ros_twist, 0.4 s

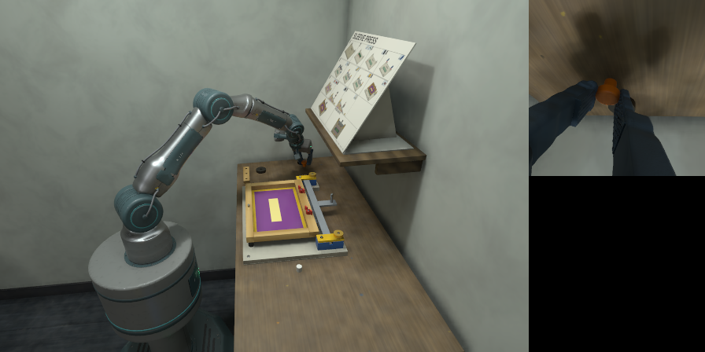R 645 460 841, 24 44 -86, -87 49 0, 25. Base. Camera 404 -854 1491, 4 88 -48, 100 -7 -6

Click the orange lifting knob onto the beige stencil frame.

twist: {linear: {x: -0.132, y: -0.179, z: 0.072}, angular: {x: 0.00, y: 0.02, z: 0.42}}
gripper: {position: 0.015}
cmd_vel: {linear: {x: 0.000, y: 0.000}, angular: {z: 0.000}}
